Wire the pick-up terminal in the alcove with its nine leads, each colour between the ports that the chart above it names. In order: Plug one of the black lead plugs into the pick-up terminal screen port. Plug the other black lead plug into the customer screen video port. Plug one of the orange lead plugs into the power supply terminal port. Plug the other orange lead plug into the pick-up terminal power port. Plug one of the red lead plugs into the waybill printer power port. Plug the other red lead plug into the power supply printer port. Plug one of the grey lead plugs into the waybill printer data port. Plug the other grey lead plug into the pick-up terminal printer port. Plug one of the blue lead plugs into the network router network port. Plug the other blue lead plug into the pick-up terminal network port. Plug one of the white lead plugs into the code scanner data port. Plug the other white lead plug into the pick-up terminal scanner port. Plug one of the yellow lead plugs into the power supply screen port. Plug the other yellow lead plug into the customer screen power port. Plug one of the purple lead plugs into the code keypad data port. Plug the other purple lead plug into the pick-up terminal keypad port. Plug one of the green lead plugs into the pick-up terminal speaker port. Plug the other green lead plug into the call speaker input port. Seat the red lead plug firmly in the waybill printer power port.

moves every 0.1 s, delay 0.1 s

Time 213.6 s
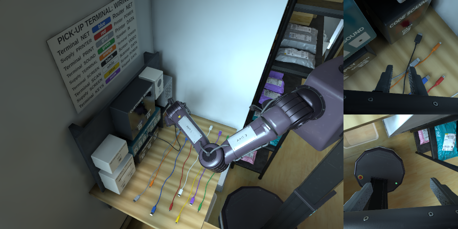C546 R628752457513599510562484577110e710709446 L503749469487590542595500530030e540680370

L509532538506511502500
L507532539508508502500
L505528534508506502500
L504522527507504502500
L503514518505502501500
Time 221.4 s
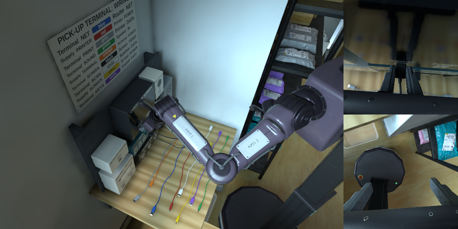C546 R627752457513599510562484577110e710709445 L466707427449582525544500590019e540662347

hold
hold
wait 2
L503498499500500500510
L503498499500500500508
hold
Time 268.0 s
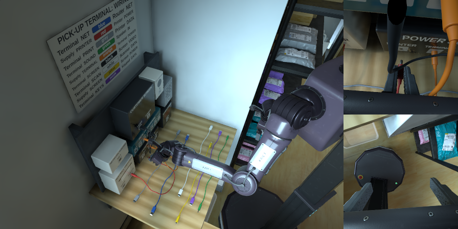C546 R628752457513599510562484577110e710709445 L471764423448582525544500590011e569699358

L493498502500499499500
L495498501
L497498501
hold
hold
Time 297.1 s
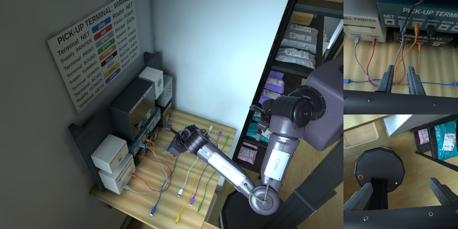C546 R628752457513599510562484577110e710709445 L498723406447581524541500591025e582687333

L533491477501485501500
L521498477501482501500
L508507477500481501500
L497513476500482500500
L491517474500482500500e507494494
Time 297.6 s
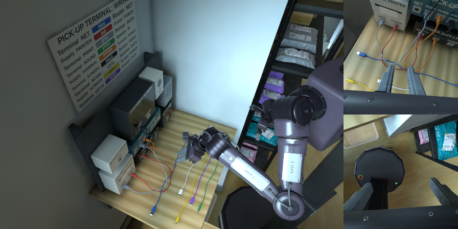C546 R628752457513599510562484577110e710709445 L507724393441580506510499600025e597688331

L489519473500481500500e501490491
L488519473500481500500e496491492
L488520473500481500500e493493494
L488520473500482500500e491496496
L488520474500482501500e489498499
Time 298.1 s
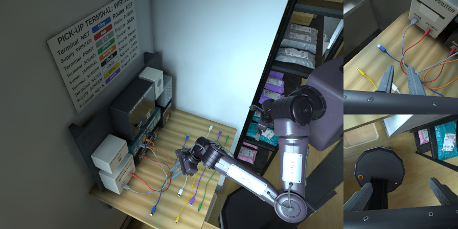C546 R628752457513599510562484577110e710708445 L499735378443581485474499596025e595684328

L488520474500482500500e489502502
L487520475500482500500e487505506
L486522478500482500500
L485524481500481500500
L484526484500481500500
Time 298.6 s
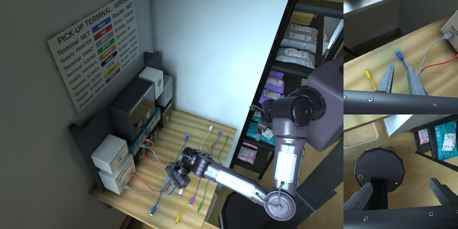C546 R628752457513599510562484577110e710709445 L491748365452581466441500581025e587688331

L483527487500482500500
L482528489501482500500
L482527490501483500500
L485523492501485500500
L488519493501487500500
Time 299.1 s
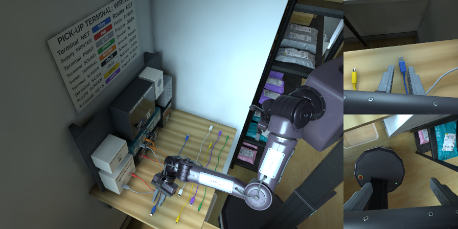C546 R628752457513599510562484577110e710709445 L481764359467582453418500557025e574693343

L492513495500492500500
L496507497500496500500
L500502499501498500500
hold
hold
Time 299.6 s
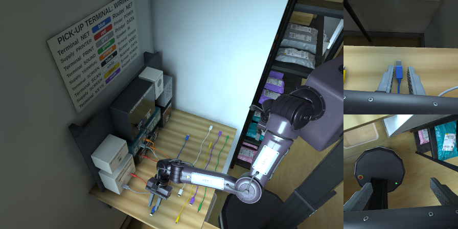C546 R628752457513599510562484577110e710709445 L478768358472582450413500549025e571694347

hold
L501505499
L502510499
L502510499
L502508500
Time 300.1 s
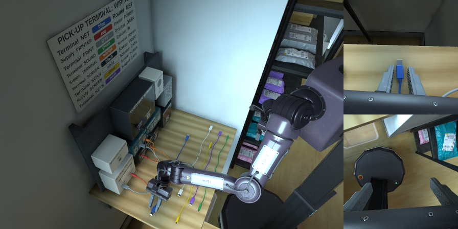C546 R628752457513599510562484577110e710709445 L479772358472582450413500549025e570694348

L501507500
L501505500
hold
L502500499
hold
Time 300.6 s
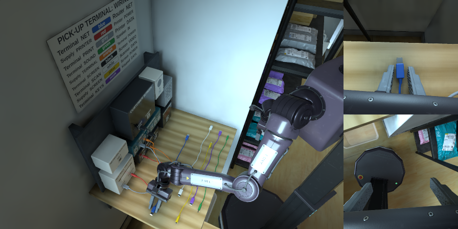C546 R628752457513599510562484577110e710709445 L478774358472582450413500549025e569694348

hold
L501499500500500500475
hold
hold
hold
hold
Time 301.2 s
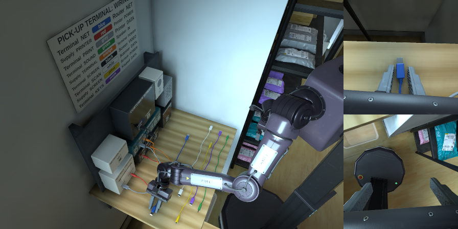C546 R628752457513599510562484577110e710709445 L479775358472582450413500549015e569694348

hold
L501497499
L500491500500502500500
L499483501500505500500
L497475502500510500500e505494488
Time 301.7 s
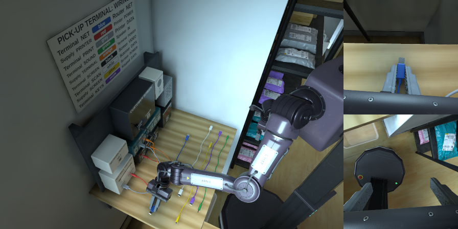C546 R628752457513599510562484577110e710709445 L478771358470582452415500553014e570694347

L495470502500514500500e506492485
L494471503501516500500e506493486
L493475504501518499500
L492477504500518499500
L493478505501518500500
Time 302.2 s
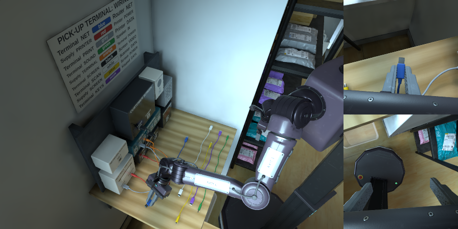C546 R628752457513599510562484577110e710709445 L474757360457583464435500576014e574690339

L494478507501518500500
L494477508500518499500
L494476510500518500500
L494477511500518500500
L494477512500517500500e495494497
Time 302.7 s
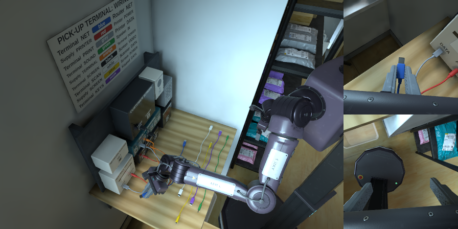C546 R628752457513599510562484577110e710709445 L470745365448583481466500594014e575688336

L494477512500517500500e493494497
L495477512500518500500e493494498
L495476512500518500500e492494498
L495475512500518500500e490493498
L496476512500518500500e490492498
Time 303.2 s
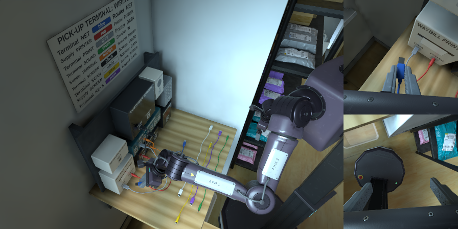C546 R628752457513599510562484577110e710709445 L466732372445583500499500600014e572684334

L496475512501518501500e489490497
L495475511501518501500e488490497
L494475512500518501500
L493476513500517501500
L488480514501514501500
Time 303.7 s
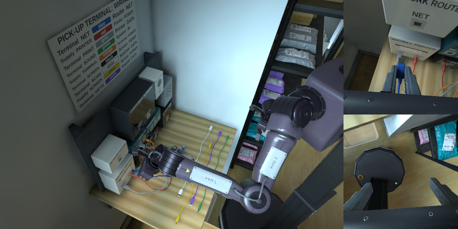C546 R628752457513599510562484577110e710709445 L462719379446582519533500594014e565679333

L483484514501511501500
L485490511500507501500
L490494507
L497497503500501500500
hold
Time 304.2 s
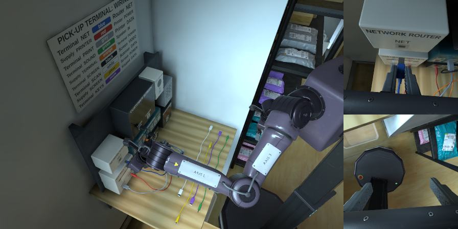C546 R628752457513599510562484577110e710709445 L455714384449582525544500590014e557674336

hold
hold
L497499501
L493499502499500499500
L492499503
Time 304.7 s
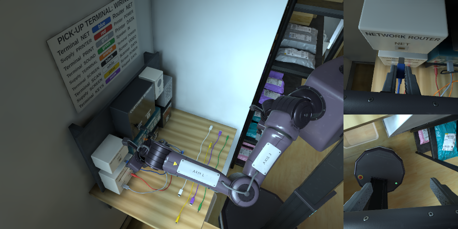C546 R628752457513599510562484577110e710709445 L453714385449582525544500590014e555673336

L493499503
L495498502
L498498501
L499498501
L498499501
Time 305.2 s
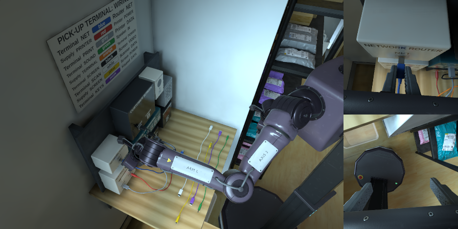C546 R628752457513599510562484577110e710709445 L450714386449583525544500590014e552671338

L497499502
L497498502
L496498503
L494498503
L493498503
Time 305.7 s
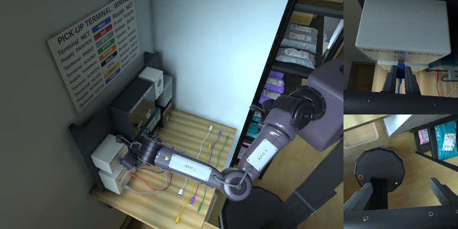C546 R628752457513599510562484577110e710709445 L448714387450583525544500590014e549670339

L494498503
L492498504501499501500
L490498505
hold
hold
